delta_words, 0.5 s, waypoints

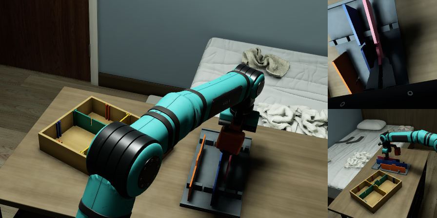R 277 940 1136, 0 100 0, 96 0 -27, 4. Camera 1020, 4 59 81, 100 -7 0

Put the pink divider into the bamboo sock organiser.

R left 28 up 81 near 2 ccw 13 close 4
